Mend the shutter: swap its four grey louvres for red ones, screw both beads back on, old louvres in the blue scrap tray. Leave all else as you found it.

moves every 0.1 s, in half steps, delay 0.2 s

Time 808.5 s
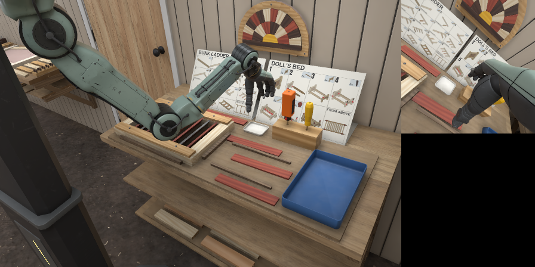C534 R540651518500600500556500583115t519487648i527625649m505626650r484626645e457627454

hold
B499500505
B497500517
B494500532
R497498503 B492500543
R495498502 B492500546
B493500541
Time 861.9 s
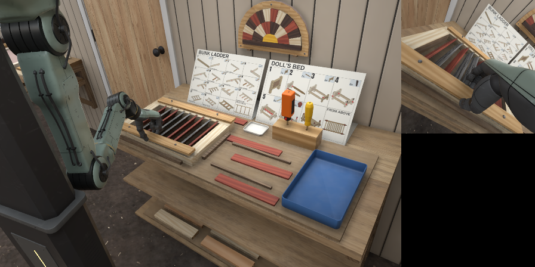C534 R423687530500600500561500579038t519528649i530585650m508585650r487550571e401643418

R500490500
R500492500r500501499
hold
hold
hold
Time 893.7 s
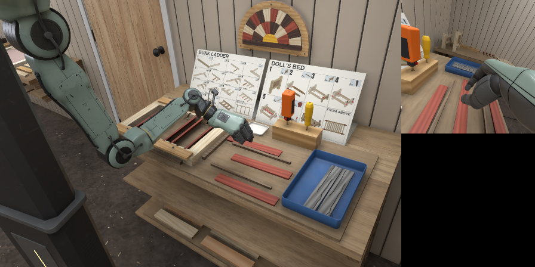C534 R523676492543590510567476430004t520539649i521573650m508552590r487548580e417641442

R406498581510500513500
R403500582510500513500
R404498581510500513500
R406498581509500515500
R405498583509500515500
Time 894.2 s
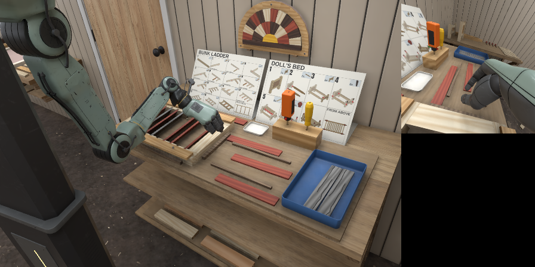C534 R498676512534593518569489428004t520539649i521573650m508552590r487548580e413641447

R406500581510500513500
R406500581510500513500
R404498581510500513500
R404498581510500513500
R407500580510500513500
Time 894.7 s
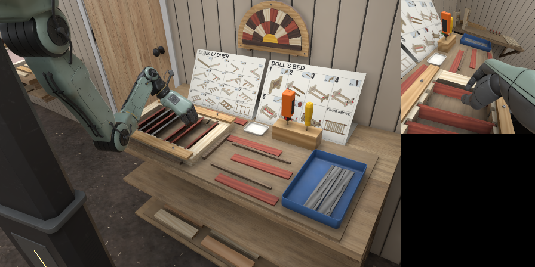C534 R468676536522594526570504428004t520539649i521573650m508552590r487548580e410638457

R416510573508500512500
R434528557507502509500
R454544541
R468552528503500503500
R479544517
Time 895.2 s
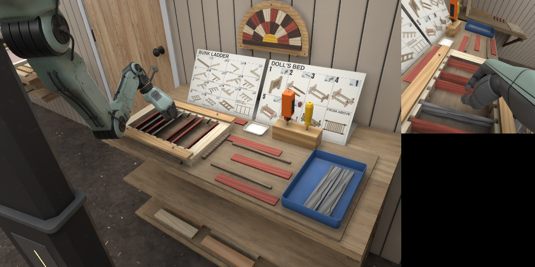C534 R445680555513594533568515429004t520539649i521573650m508552590r487548580e406634470

R492522508
R499504502
hold
hold
R493512506
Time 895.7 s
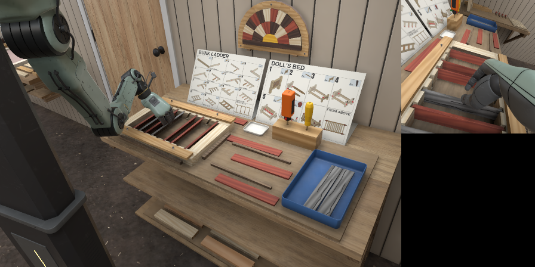C534 R442687558512593534568517429004t520539649i521573650m508552590r487548580e405633473

R486524512502500501500
R486526512
R487522510
R487520510
R490516509
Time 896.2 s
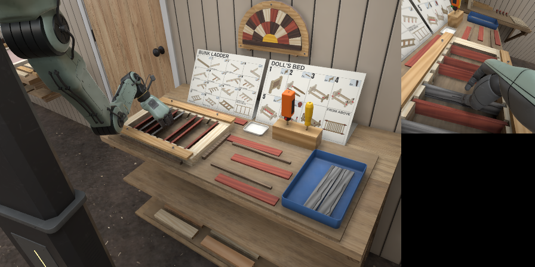C534 R439692560512593534568518429004t520539649i521573650m508552590r487548580e404632474

R494508504
hold
hold
Rt500503500i500497500
Rt500504500i500496500
Rt500504500i500496500
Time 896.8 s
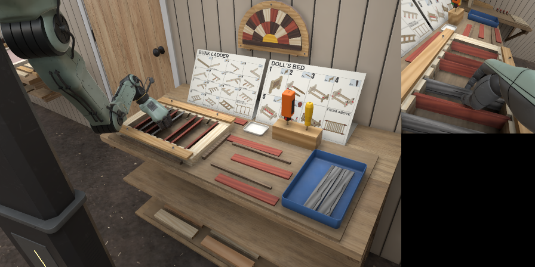C534 R437695562512593534568518429004t520539649i521573650m508552590r487548580e403631476

Rt500504500i501495500
Rt499500500i500499500
Rt500504498i501495498m500500499r500500499
Rt501509497i501491497m500499496r500500496
Rt502513496i502489496
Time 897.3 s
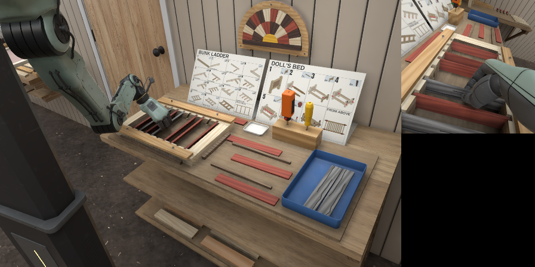C534 R437695562512593535568518429000t520543649i522569651m508552590r487548580e403631476

R505496498504500506500m500500496r500500496
R512490492513500516500m500500496r500500497
R517482486520500524500m500500496r500500497
R521476481522500529500m500500496r500500497
R523472482519500526500m500500496r500501497
